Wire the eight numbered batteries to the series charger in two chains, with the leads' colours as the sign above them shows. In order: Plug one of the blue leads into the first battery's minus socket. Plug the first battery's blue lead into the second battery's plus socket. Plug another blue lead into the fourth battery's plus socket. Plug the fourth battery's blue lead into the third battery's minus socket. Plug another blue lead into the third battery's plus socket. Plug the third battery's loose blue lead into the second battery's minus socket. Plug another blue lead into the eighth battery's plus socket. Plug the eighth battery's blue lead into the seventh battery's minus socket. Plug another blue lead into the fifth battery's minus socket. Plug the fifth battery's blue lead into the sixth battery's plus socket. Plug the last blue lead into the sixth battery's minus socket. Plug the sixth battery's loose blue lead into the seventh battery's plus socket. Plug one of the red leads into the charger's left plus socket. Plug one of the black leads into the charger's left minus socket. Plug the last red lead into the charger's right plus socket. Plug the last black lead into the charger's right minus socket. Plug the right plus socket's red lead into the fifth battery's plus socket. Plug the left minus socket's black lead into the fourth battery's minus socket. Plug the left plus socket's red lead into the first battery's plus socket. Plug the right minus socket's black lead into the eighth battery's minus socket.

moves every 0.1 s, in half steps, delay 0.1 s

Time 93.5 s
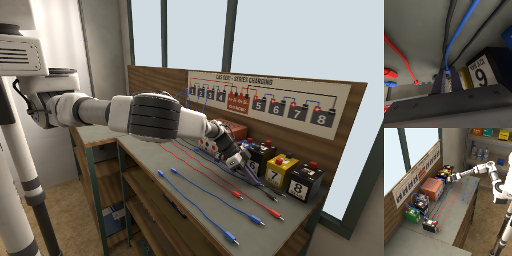C519 R558598387564570469545500589013e478523332

R492484488502508506500e498482499
R488468481505514511500
R484458475509522516500
R485460471512528519500
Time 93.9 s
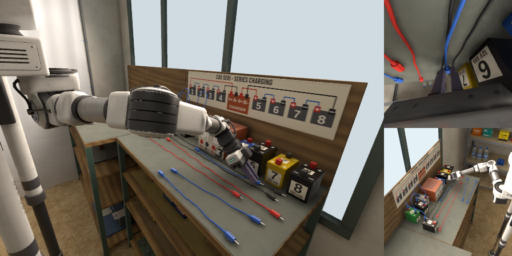C519 R556594384557575466551500586013e478521331

R486464473514530519500
R488466474516532518500
R492466473516532520500
R498466471518532520500
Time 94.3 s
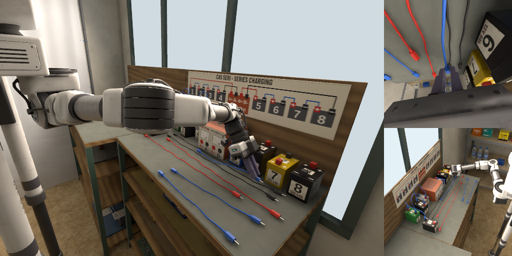C519 R554586379539585464569500573013e476518330

R501466475520532517500
R506464477519532515500
R511464480518532513500
R518466482520532513500e506494513
